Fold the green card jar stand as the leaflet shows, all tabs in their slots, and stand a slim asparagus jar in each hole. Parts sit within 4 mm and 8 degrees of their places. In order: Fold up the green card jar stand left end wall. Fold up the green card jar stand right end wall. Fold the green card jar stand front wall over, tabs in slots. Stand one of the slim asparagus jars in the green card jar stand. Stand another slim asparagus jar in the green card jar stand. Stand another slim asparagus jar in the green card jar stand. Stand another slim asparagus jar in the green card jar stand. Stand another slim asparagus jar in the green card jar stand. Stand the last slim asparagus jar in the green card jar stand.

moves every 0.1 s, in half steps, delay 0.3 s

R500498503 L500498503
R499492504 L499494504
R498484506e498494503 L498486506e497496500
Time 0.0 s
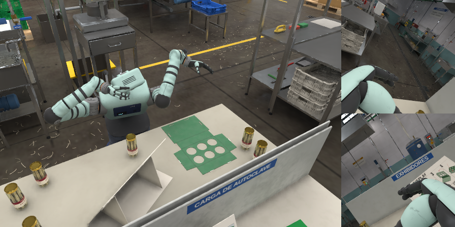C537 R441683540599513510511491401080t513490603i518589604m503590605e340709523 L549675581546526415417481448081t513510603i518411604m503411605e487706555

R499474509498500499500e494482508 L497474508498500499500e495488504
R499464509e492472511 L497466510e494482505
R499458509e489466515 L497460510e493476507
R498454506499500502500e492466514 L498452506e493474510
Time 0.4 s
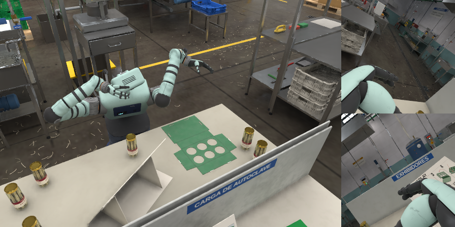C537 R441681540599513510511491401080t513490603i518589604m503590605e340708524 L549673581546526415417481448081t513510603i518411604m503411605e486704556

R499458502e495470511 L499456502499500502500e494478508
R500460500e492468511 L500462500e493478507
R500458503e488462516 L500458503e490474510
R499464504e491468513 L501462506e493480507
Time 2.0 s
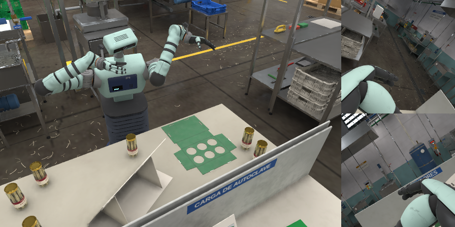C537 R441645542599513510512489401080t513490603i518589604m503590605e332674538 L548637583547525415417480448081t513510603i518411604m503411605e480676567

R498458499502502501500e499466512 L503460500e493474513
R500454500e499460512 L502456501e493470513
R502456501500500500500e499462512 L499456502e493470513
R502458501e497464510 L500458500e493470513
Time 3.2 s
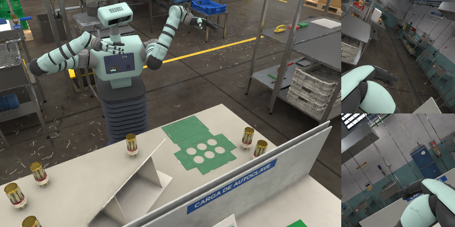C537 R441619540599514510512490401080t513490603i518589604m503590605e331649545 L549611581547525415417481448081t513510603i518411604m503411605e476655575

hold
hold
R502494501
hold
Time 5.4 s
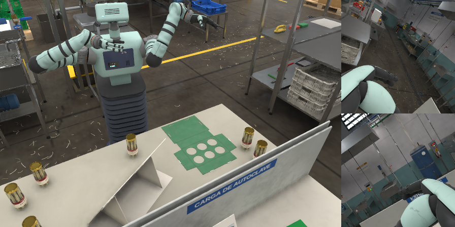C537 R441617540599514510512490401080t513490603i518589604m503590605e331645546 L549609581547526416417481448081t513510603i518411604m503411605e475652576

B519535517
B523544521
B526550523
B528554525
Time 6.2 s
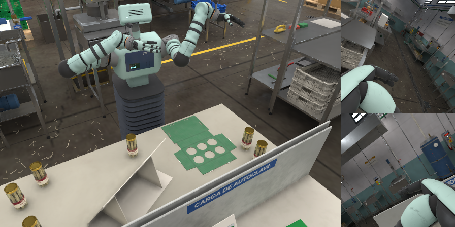C537 R487617539597514520522491403080t513490603i518589604m503590605e372645535 L590609591555526421422481440081t513510603i518411604m503411605e513652578

B522541519
B517533516
B512523511
B507512506
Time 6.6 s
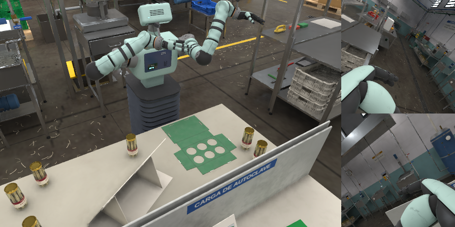C537 R521617542595514527529491405080t513490603i518589604m503590605e406645529 L619609601561526425427481434081t513510603i518411604m503411605e544652583

hold
hold
hold
hold
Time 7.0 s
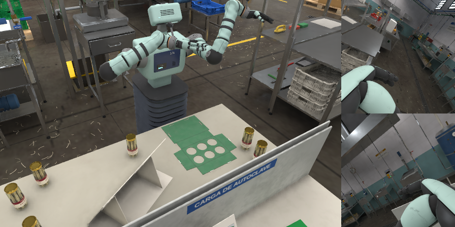C537 R534617544594514530531491405080t513490603i518589604m503590605e422645527 L630609606563526427429481432081t513510603i518411604m503411605e557651586

hold
hold
hold
hold
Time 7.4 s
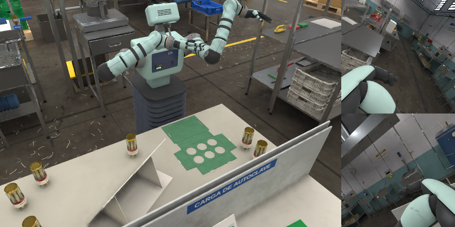C537 R531616543594513530531491405080t513490603i518589604m503590605e422645527 L628608605563526427429481432081t513510603i518411604m503411605e558652586

hold
hold
L501496503501500498500
L504490500504500491500
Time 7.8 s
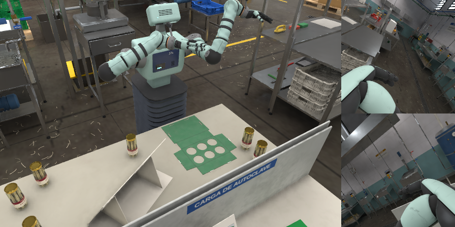C537 R532617543594514530531491405080t513490603i518589604m503590605e422645527 L629609605563526427429481432081t513510603i518411604m503411605e558652586

L509476495510498478500
L507460484518498464500e541552507
L502452466529500450500e554570516
L494450440539504437500e561588525
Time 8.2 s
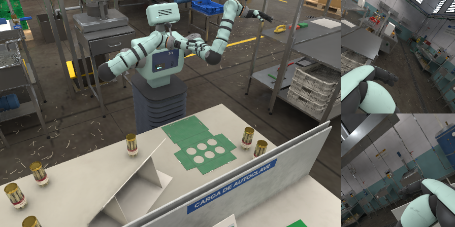C537 R532617543594513530531491405080t513490603i518589604m503590605e422645527 L629607605564525428428487432081t513510603i518411604m503411605e558653586

L480462403553510427500e568606539
L461496362564518421500e572620559
L445548324575530422500e570628578
L430618300583542428500e564628597
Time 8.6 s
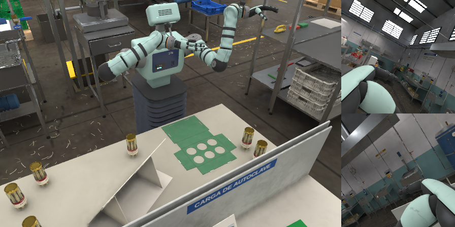C537 R532616543594513530531491405080t513490603i518589604m503590605e422645527 L629597594572516433432534435081t513510603i518411604m503411605e569666590

L418700297590552437500e555626617
L411774322591560453500e546614632
L408828373590566470500e535596641
L410850442584566489500e526578643
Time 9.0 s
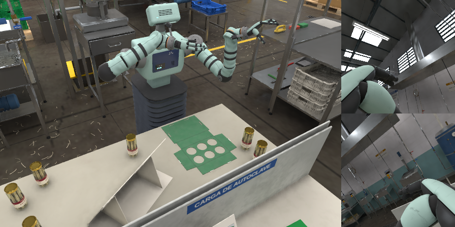C537 R532617543594514530531491405080t513490603i518589604m503590605e422645527 L617615553566521428458590489081t513510603i518411604m503410605e583692605

L414836505574560507500e516556639
L423792549562550519500
L434736573548538526500
L447676575537526525500
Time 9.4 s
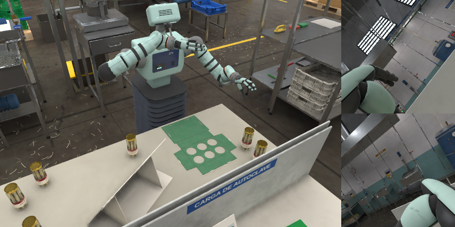C537 R532617543594514530531491405080t513490603i518589604m503590605e422645527 L598687530538560430485579560081t513510603i518411604m503410605e588715635

L462614560526518520500e505502553
L479560537514510513500
L489520515506504505500
L497502503504502502500
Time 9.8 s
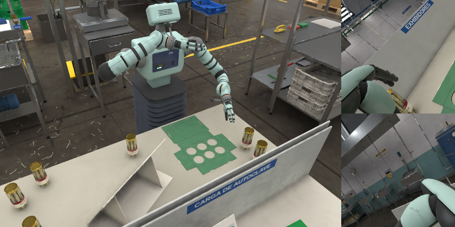C537 R532616544594514530531491405080t513490603i518589604m503590605e422645527 L583735544510584447492554584081t513510603i518411604m503410605e588721658

hold
L499496502
hold
hold
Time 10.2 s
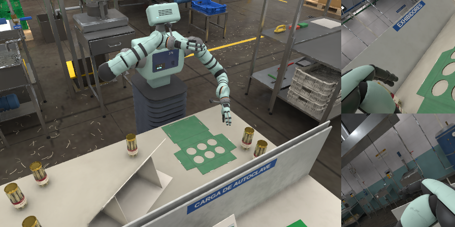C537 R532617543594514530531491405080t513490603i518589604m503590605e422645527 L581741547505587450492550586081t513510603i518411604m503410605e588722662

L498494504
hold
hold
hold
R499498502
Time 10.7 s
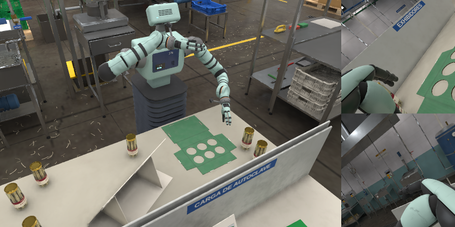C537 R532617543594514530531491405080t513490603i518589604m503590605e422645527 L581740548505587450492550586081t513510603i518411604m503410605e588721662

R501502503504498502500
R505510504509494504500
R507520508515492505500
R511528509524488506500e506512496
R514534513531484509500e503508497
R517540516539482511500e506510496
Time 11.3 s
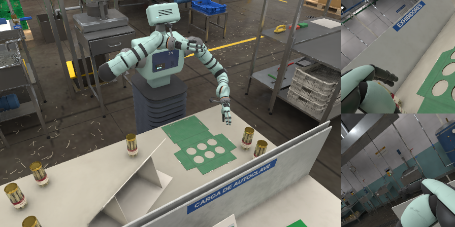C537 R533618544594514532533495406080t513490603i518589604m503590605e423646526 L581740548504587450492550586081t513510603i518411604m503410605e588721662

R517542521546480510500e511520494
R516542523552478510500e510526493
R515538524561476510500e513524495
R514534526568476509500e513526495
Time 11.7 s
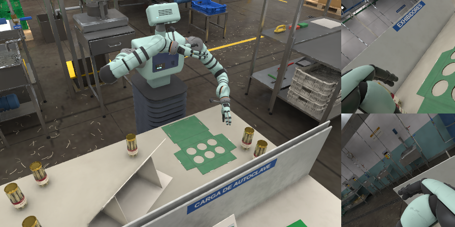C537 R536626546588511546543519412080t513490603i518589604m503590605e424648526 L581740548504587450492550586081t513510603i518411604m503410605e588721662

R513530524576478508500e511532494
R516522518583480506500e513532495
R516514509588482504500e515536496
R517508497595486503500e517542497
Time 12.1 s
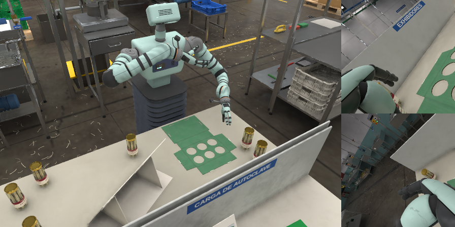C537 R540635552578493562553559439080t513490603i518589604m503590605e427654525 L581740548504587450492550586081t513510603i518411604m503410605e588721662

R520506480599492503500e514544498
R524508462603498505500e518544499
R525516445607504506500e517546501
R527530431609508507500e514548502
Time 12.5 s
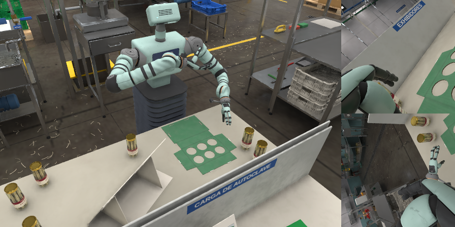C537 R543637553572456554554584497080t513490603i518589604m503590605e430661524 L581740548504587450492550586081t513510603i518411604m503410605e588721662

R528548418611514512500e515548505
R529570412611516517500e515548507
R526592413608518518500e514548508
R521614419607522522500e513548510
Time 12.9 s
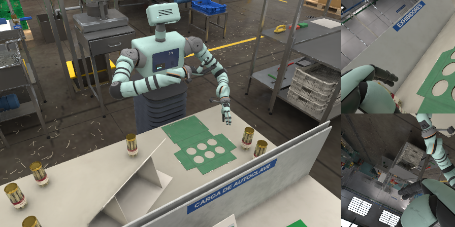C537 R550641540576435505549563560080t513490603i518589604m503590605e433671524 L581740548504587450492550586081t513510603i518411604m503410605e588721662

R516632430606522528500
R510646449603520529500
R503652469598518531500e509544513
R496652485593518533500e510536511
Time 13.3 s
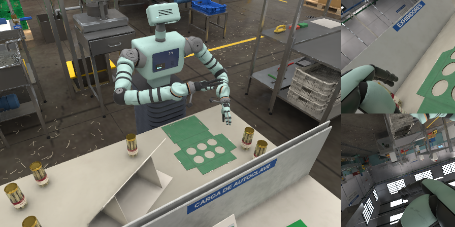C537 R557663518581469451554508584080t513490603i518589604m503590605e436681526 L581740548504587450492550586081t513510603i518411604m503410605e588721662

R489648495583518540500e513530510
R483634499567516546500e517520510
R474622504554512551500e522510505
R468602508542506554500e523500502
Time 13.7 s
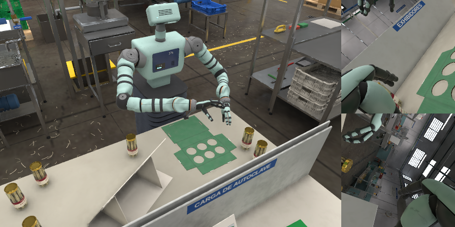C537 R558699509573533440569466564080t513490603i518589604m503590605e438691529 L581740548504587450492550586081t513510603i518411604m503410605e588721662

R465580510532500552500e524498500
R465560515525494546500e524494500
R467546520522492538500e522496501
R470532522518490532500e520496500
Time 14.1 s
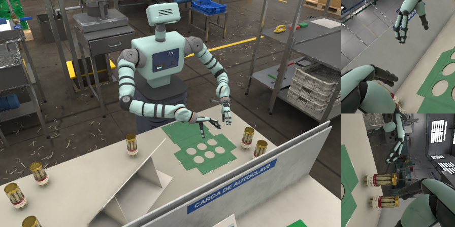C537 R553729510545579458586474543080t513490603i518589604m503590605e442694530 L581740548504587450492550586081t513510603i518411604m503410605e588721662

R474522519517490525500e517496501
R479514517513492519500e514498502
R484508515509494513500 L497496501
R489504510506496507500
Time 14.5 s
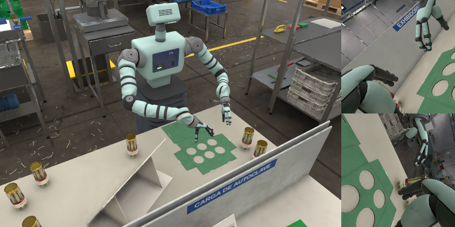C537 R545741514520594474589494546080t513490603i518589604m503590605e446693531 L581740548504587450492550586081t513510603i518411604m503410605e588721662

R494498504503498503500
hold
hold
hold
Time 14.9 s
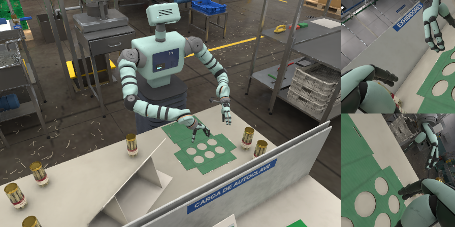C537 R541744517511598482586499550080t513490603i518589604m503590605e448693531 L581740548504587450492550586081t513510603i518411604m503410605e588721662

hold
hold
R497494503
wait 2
R499496502
Lm500502500
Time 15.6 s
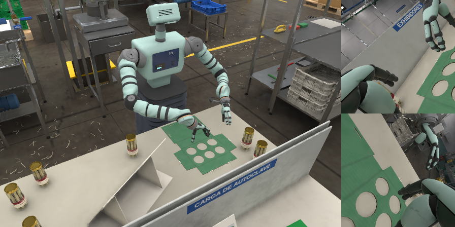C537 R541744517510598482586500550080t513490603i518589604m503590605e448693531 L581740548504587450492550586081t513510603i518411604m503410605e588721662

Li498500500m500517498
Li496500500m500540486
Li496500500m501548466
Li497500500m502536461
Lm502516470
hold
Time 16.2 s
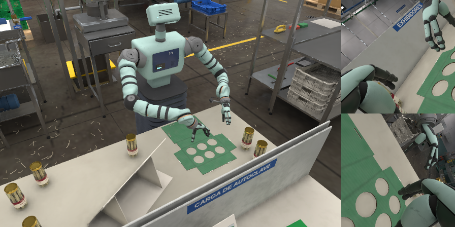C537 R541744517510598482586500550080t513490603i518589604m503590605e448693531 L581740548504587450492550586079t513510603i516411604m503428603e588721662

Lm500501495
hold
Rm500498500
Ri498500500m500483498
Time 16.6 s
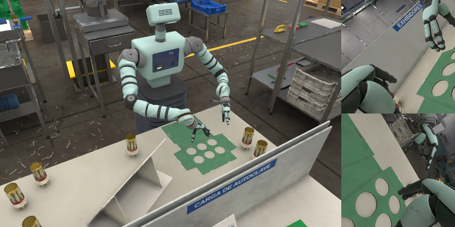C537 R541744517510598482586500550080t513490603i518589604m503590605e448693531 L581740548504587450492550586061t513511603i513411604m505463564e588721662

Ri496500500m500460486
Ri496500500m501451466
Ri497500500m502464461
Rm502484470
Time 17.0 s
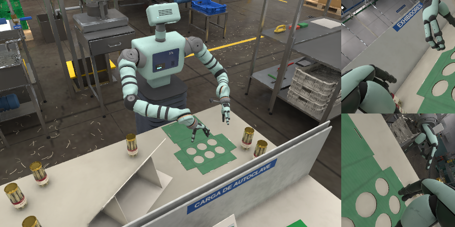C537 R541744517510598482586500550080t513490603i517589604m503581605e448693531 L581740548504587450492550586061t513511603i513411604m505464563e588721662

hold
Rm500499495
Rt500501500i500499500 Lt500499500i500501500
R497524501t500506501i500494501 L499522502t500494501i500506501
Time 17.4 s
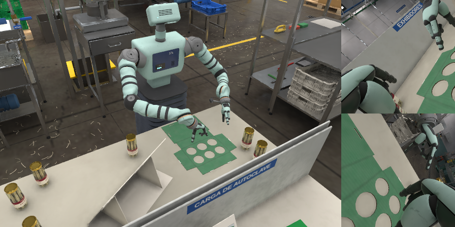C537 R541744517510598482586500550061t513489603i513589604m505537565e448693531 L581740548504587450492550586061t513511603i513411604m505464563e588721662

R497560501t500509499i499489497 L499558502t500490499i499511497
R497574501t500513494i499485489 L499572502t500487494i500515489
R499568502t500514488i500487487 L497568501t500487488i500513487
R498558504t500511488i501490490 L497558501t500487493i500507497
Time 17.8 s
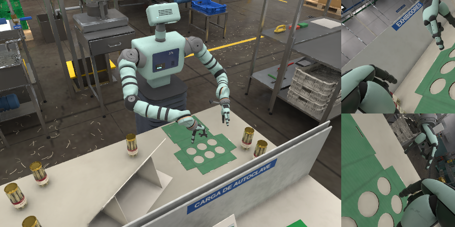C537 R541748517510598482586500550055t513493604i513585605m505536563e448694531 L581744548504587450492550586056t513507604i513415605m505464563e588722663

R497548503t500511491i501490495 L499548502t500501498i500498500
R497530501t501511496i501490499 L498530504t500499497i500500498
Rt501509498i501495499 L497510503t500497499i501505498m500500499
R497498501t500504499i500497500 Lt500502499i500499499m501500500
